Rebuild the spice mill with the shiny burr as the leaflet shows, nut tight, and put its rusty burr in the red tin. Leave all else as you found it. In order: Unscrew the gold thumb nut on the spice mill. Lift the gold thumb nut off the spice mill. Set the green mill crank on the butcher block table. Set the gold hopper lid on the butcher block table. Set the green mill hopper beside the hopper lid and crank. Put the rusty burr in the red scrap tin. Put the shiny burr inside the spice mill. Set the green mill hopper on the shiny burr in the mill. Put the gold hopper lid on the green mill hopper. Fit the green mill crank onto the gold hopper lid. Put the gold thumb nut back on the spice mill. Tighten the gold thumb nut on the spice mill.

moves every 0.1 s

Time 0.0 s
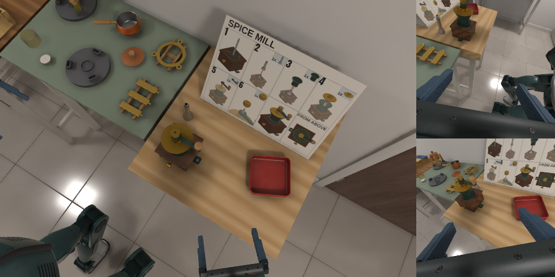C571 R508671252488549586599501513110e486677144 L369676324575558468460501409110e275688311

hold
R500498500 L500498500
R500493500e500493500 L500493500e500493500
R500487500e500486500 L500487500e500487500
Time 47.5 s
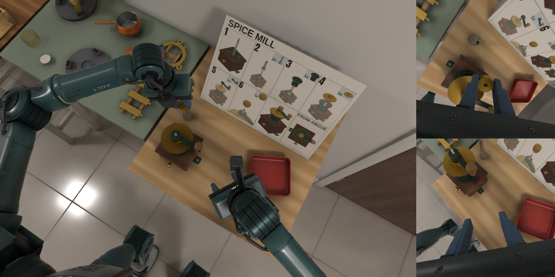C571 R506679285476587544588500547046e564656205 L481680338528596501596473491025e395645317

R472492529499494500500 L514495552502500481500
R465491536499493500500 L513495546502500483500
R462490538500493500500 L511496536502499487500
R463491538500493499500 L508497524501499491500
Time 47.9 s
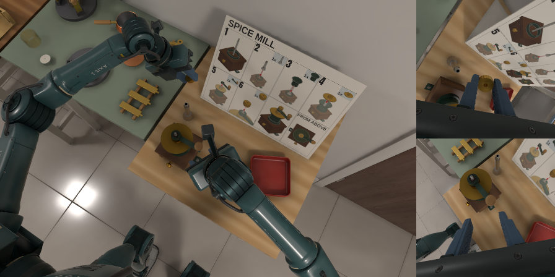C571 R491676300472587540583500556046e555654224 L485679356547588504588453491025e396648317

R463493538500493499500 L504498511501500495500
R463496538500493500500
R467504534501492500500 L500500500
R473511527501492500500
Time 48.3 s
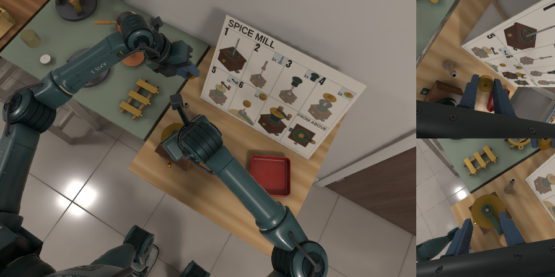C571 R478675314469588537577500564046e541652240 L486679358550587504586451490025e396649317

R484516516500493500500
R493517507500495500500
R499511502501497501500
hold
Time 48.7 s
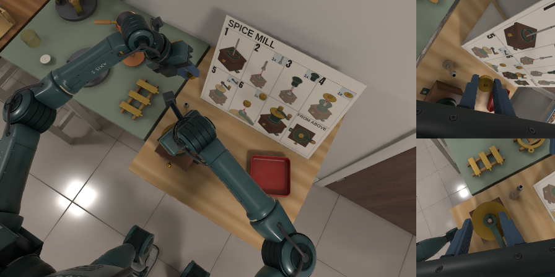C571 R473681318466587535572500570046e537654243 L486679358550587504586451490025e396649317

R500500500500500500500
hold
R500500500
R501502500
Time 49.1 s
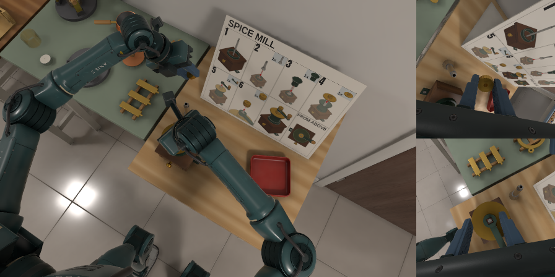C571 R473681318466588535572500570046e537654243 L486679358550587504586451490025e396649317

R501511502502499503500
R501521503503498505500
R502524502
R501521501501500501500
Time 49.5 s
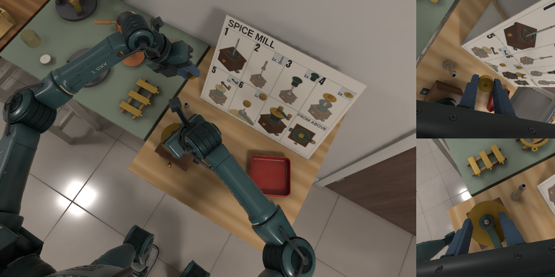C571 R474688319462585536570501571046e538660241 L486679358550587504587451490025e396649317

R499513500
hold
hold
R501500500500500500471
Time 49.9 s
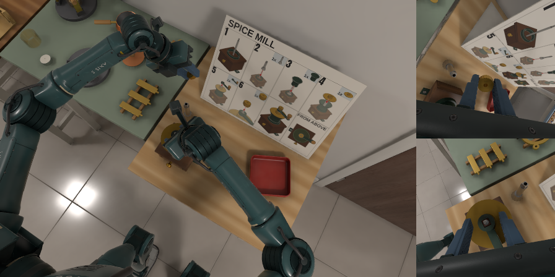C571 R474691319462585537571501571045e538661240 L486679358550587504586451490025e396649317

hold
hold
hold
hold
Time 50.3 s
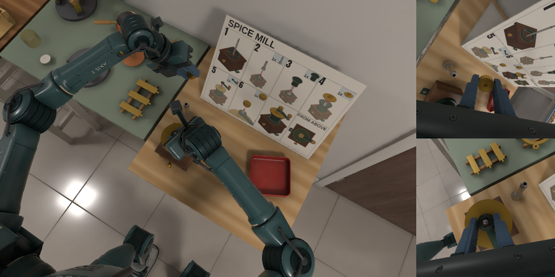C571 R474691319462585537571501571026e538661240 L486679358550587504586451490025e396649317

hold
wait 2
R500499500498500497500
R500498500497500495500
R499494500
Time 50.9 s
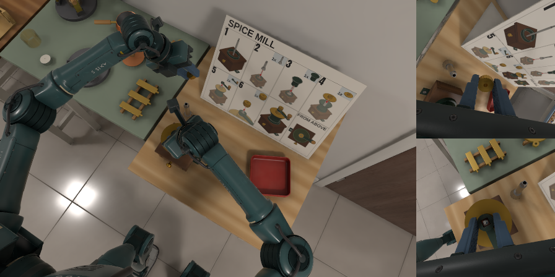C571 R474691319465587535571500571026e537660242 L486679358550587504586451490025e396649317

R500489500
R500482500
R501477499
R503477494
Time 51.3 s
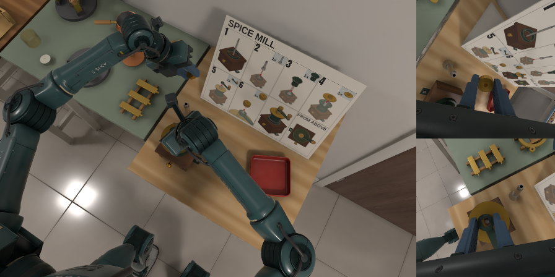C571 R474684319465587535571500571026e537656243 L486679358550587504586451490025e396649317

R507481487500501499500
R513489475500502500500
R517499465499503500500
R519514461499503500500
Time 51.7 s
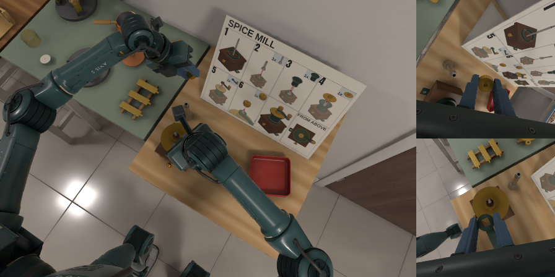C571 R480680307467587536573500568026e544655237 L486679358550587504586451490025e396649317

R518526464500503500500
R514537471
R511543478499502500500
R508547485499502500500
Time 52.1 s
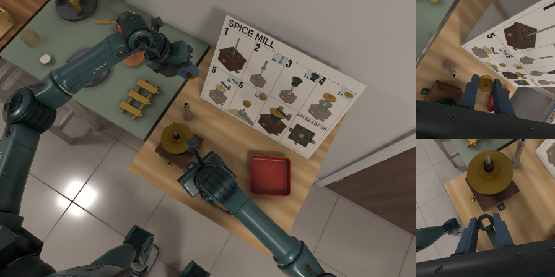C571 R486696296468587537576500566026e553663224 L486679358550587504586451490025e396649317

R505548489500502500500
R503548493500502500500
R502547495500502500500
R502541498500502500500
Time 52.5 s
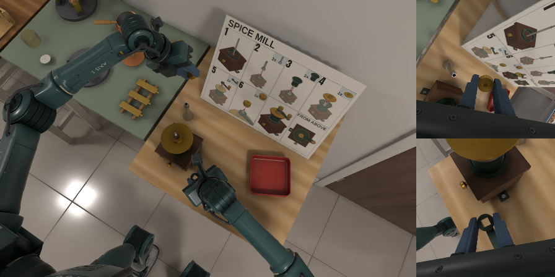C571 R487717293469587537577500563026e553673217 L486679358550587504586451490025e396649317

R501534499
R500527499
R500523499
R500515500
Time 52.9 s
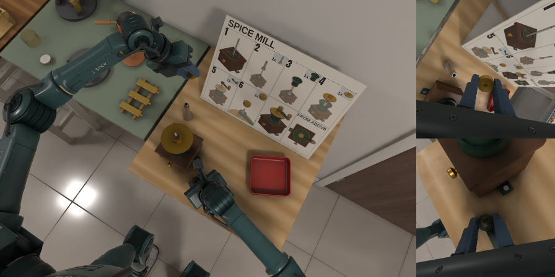C571 R487728293469587538578500563026e551679214 L486679358550587504586451490025e396649317

R500508500500500500519
hold
R500501500
hold
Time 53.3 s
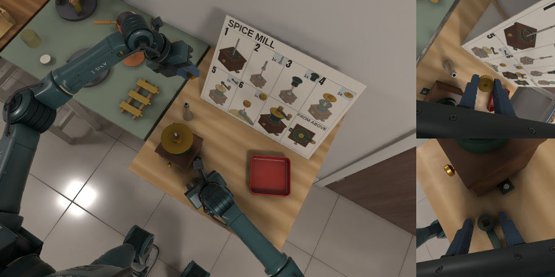C571 R487729293469587538578500563045e551679214 L486679358550587504586451490025e396649317

hold
hold
R500491500
R500480500500501500504
R500466501500503500500
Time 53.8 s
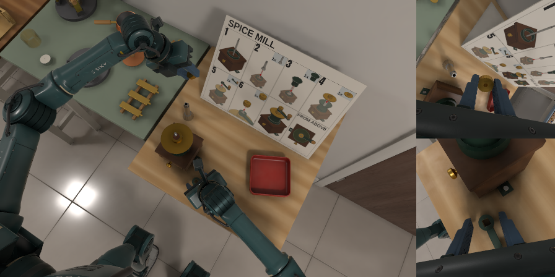C571 R487727293469587538578500563045e552678214 L486679358550587504586451490025e396649317

R500456502500505500500
R499451504500506500500
R498450505501507500500
R497450508501508500500
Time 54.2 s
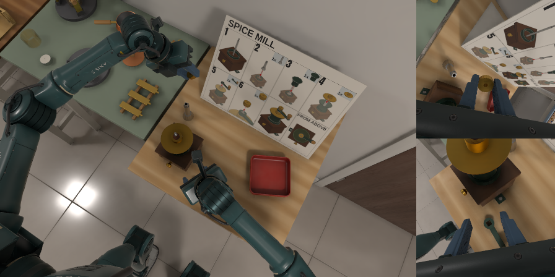C571 R487705295473587541583499556049e553671219 L486679358550587504586451490025e396649317

R495451512500509501500
R491454518501510501500
R488458524501512500500
R484468532501513500500
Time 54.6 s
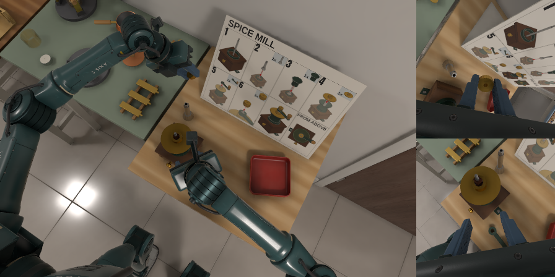C571 R483686302479586546591500542049e549662230 L486679358550587504587451490025e396649317

R481480537501513500500
R481497537501511501500
R484510532502509501500
R490522522502507500500
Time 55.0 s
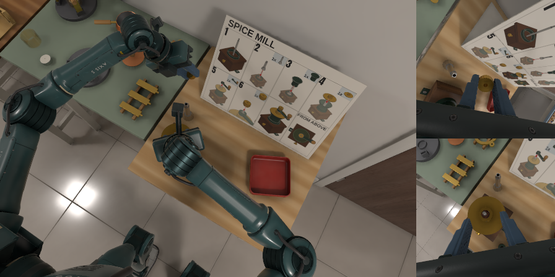C571 R475683317486586550596500527049e537658242 L486679358550587504587451490025e396649317

R494529512501506500500
R498530505501504500500
R500526501
R501516500
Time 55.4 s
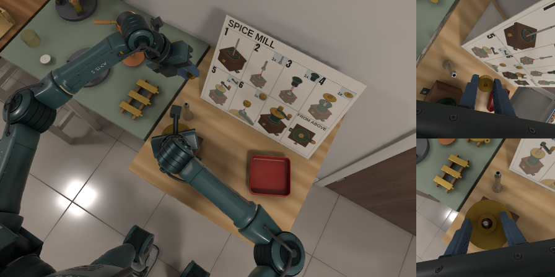C571 R474693320489585551598500521049e534664242 L486679358550587504586451490025e396649317

hold
hold
R500500499500500500471
hold
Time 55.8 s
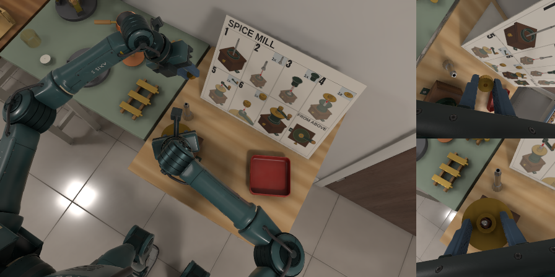C571 R474696320489585552598500521045e534664242 L486679358550587504586451490025e396649317

R500500500
hold
hold
hold
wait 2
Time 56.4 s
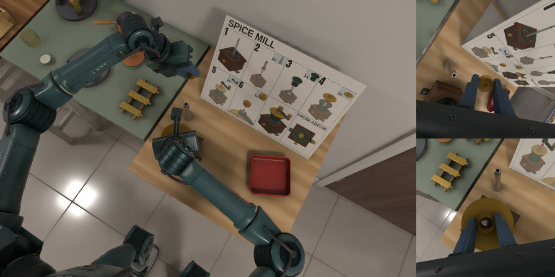C571 R474696320489585552598499521031e534664242 L486679358550587504586451490025e396649317

R500488500
R500475500
R500465500
R500463500
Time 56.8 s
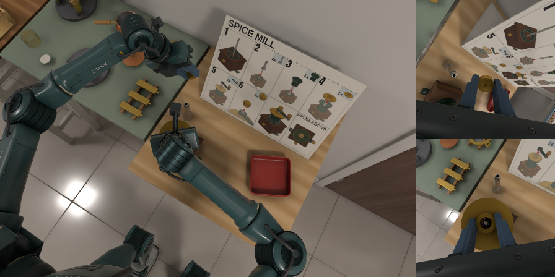C571 R474687320489585552598500521031e534660243 L486679358550587504586451490025e396649317

R507468502
R518478505
R534489510
R545497513
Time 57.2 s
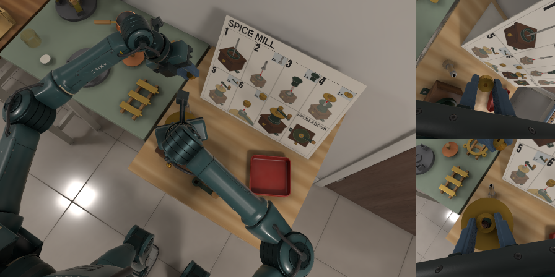C571 R479677321489585551598500521031e537655243 L486679358550587504586451490025e396649317

R549509514
R547519513
R541530512
R534538510
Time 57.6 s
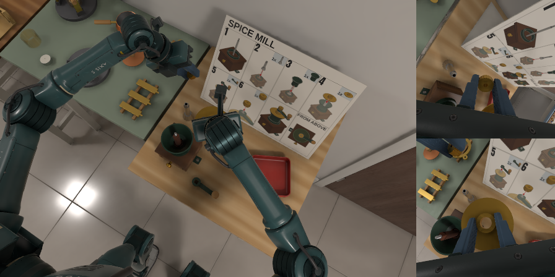C571 R501685328489585552598500521031e543658237 L486679358550587504586451490025e396649317

R526545507
R519549505500500500500
R513552503
R508551502
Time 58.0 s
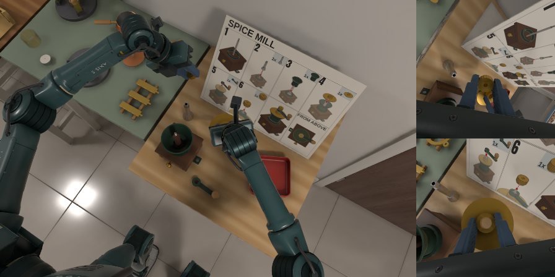C571 R510705330489585551598500521031e544667233 L486679358550587504587451490025e396649317

R504545501
R501537500
R501529500
R500523499
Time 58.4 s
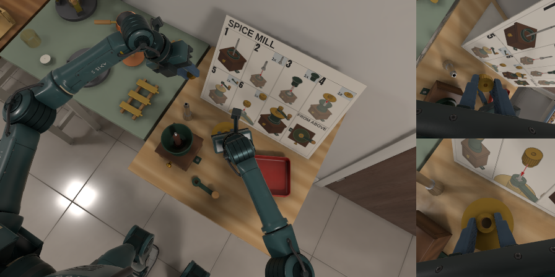C571 R511722331489585551598500521031e541674231 L486679358550587504587451490025e396649317

R499514500
R499508500500500500519
R500503500
hold
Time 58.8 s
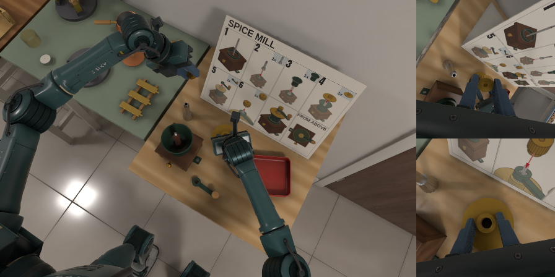C571 R511727331489585552598500521041e540676231 L486679358550587504586451490025e396649317

hold
hold
hold
R500489500
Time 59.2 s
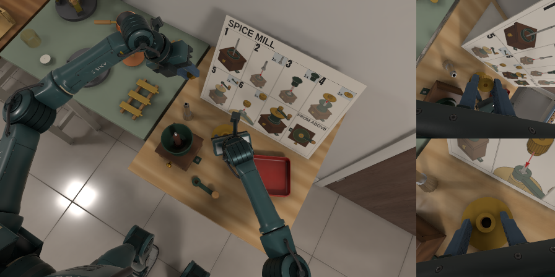C571 R511727330489585551598500521050e540676231 L486679358550587504586451490025e396649317

R500476500500500500540
R499461500500499500540
R497453499499499500540
R495447499499499500540
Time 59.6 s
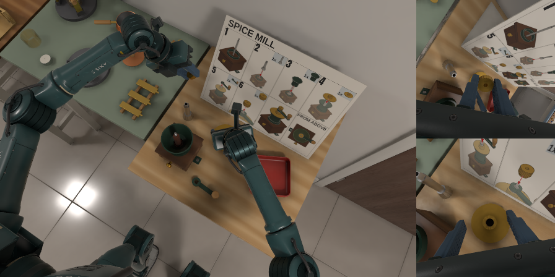C571 R510709330488585551598500522075e543670232 L486679358550587504586451490025e396649317

R491447498499498500539
R485448496
R478452494499498500500
R469459491499497500500
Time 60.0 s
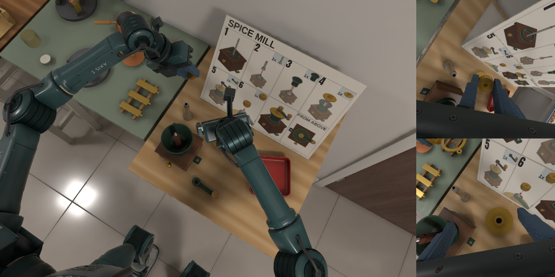C571 R503688328487586550597500525109e544660236 L486679358550587504586451490025e396649317

R460467489499497499500
R453480487499497500500
R450493487499498500500
R454509488499498500500
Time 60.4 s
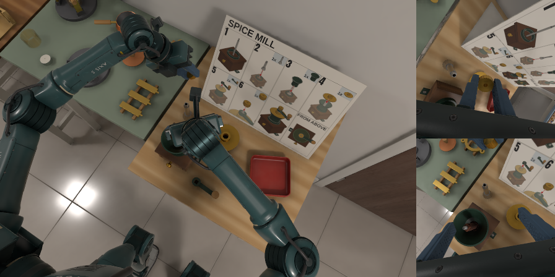C571 R483681323486586548596500529109e539656241 L486679358550587504587451490025e396649317

R462521489499498500500
R475531492500498500500
R487536496500498500500
R495535499
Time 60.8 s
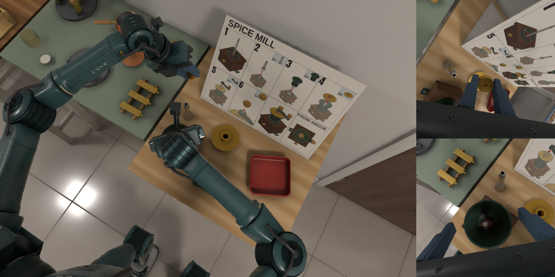C571 R474694320485587547595500531109e534661243 L486679358550587504586451490025e396649317

R499530500
R500518500
hold
hold
R500500499500500500474
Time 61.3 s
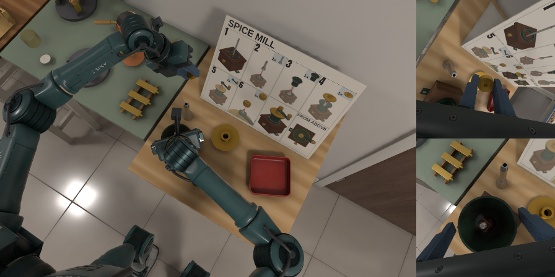C571 R474701320485587547595500531109e534666242 L486679358550587504586451490025e396649317

hold
hold
hold
R500500500
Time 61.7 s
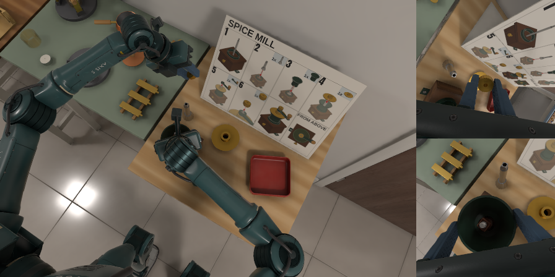C571 R474701320485587547595500531093e534666241 L486679358550587504586451490025e396649317

hold
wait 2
R500484500
R500467500
R499452501
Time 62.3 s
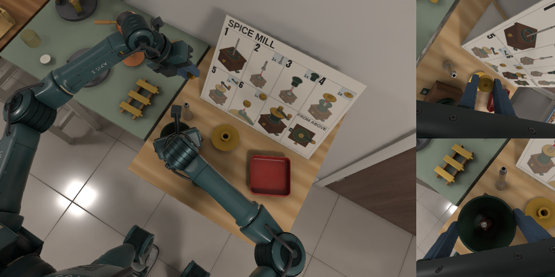C571 R474695320485587547595500531093e534662243 L486679358550587504587451490025e396649317

R500448500
R500447500
R501452499
R506463496
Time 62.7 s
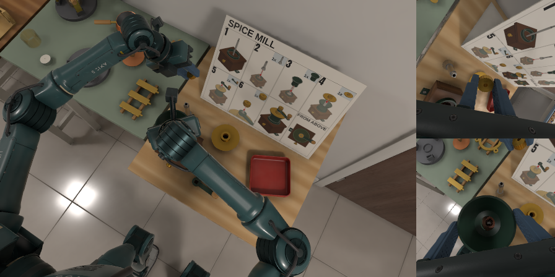C571 R474674320484587547595500532093e534651246 L486679358550587504586451490025e396649317

R515475492
R529488486
R539498480
R543510478
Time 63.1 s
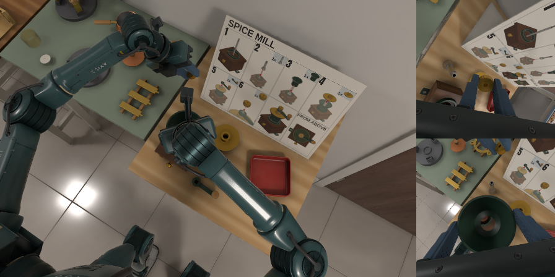C571 R482667316484587547595500531093e542649240 L486679358550587504586451490025e396649317

R540521478
R533533482
R527540486
R520545490
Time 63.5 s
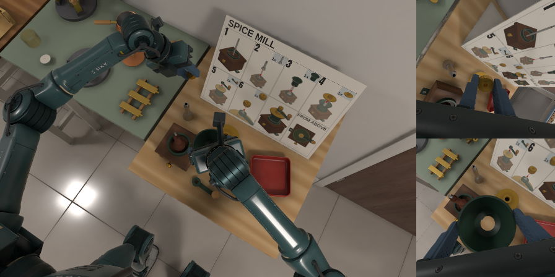C571 R500680307484587548595500531093e553658226 L486679358550587504586451490025e396649317

R514548492
R509550494
R505549496
R503542498
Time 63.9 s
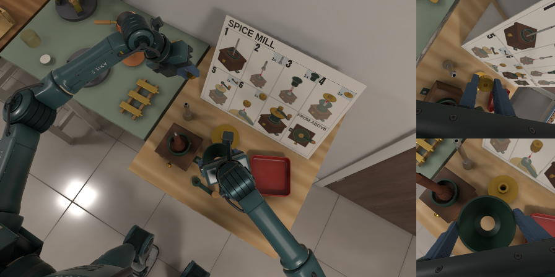C571 R504702304484587547595500531093e554668218 L486679358550587504587451490025e396649317

R501534499
R501527499
R500523499
R500514499
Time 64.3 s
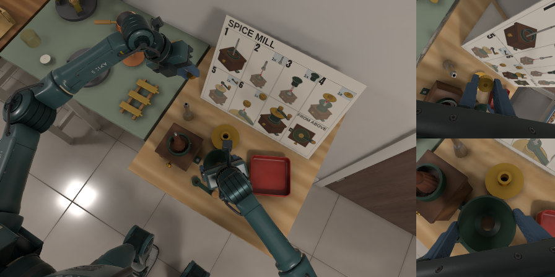C571 R505715304485587547595500531093e553674215 L486679358550587504587451490025e396649317

R500508500500500500517
hold
hold
hold
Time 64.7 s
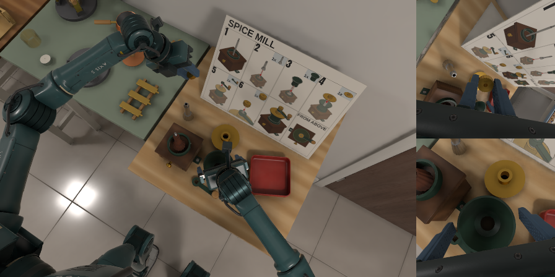C571 R505717304485587548595500531110e553675215 L486679358550587504586451490025e396649317

hold
hold
R500488500
R500474500500500500460
R499460501500502500460
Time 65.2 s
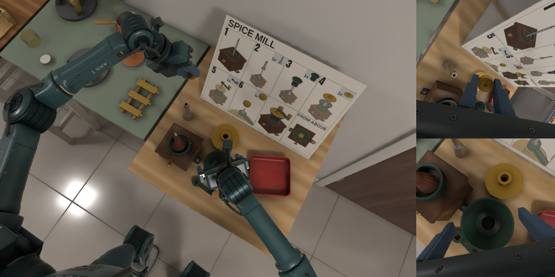C571 R505712304484587548595500531105e554673216 L486679358550587504586451490025e396649317

R497453502500505500460
R492450505500506500460
R486452508500506500460
R478457513501507500462
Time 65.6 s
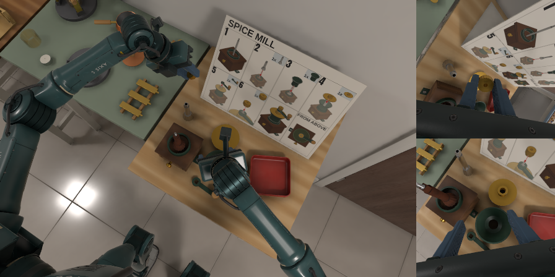C571 R501692306488587549597500524069e553665223 L486679358550587504587451490025e396649317

R470464517501508500500
R462476521501508500500
R458488523501507500500
R459501522501507500500
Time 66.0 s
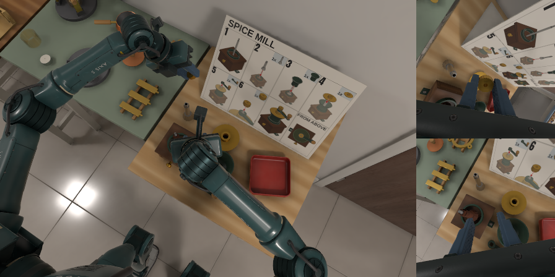C571 R488681313493586551599500514039e541658238 L486679358550587504587451490025e396649317

R463510520501506500500
R474520514501506500500
R485528508501505500500
R494531504
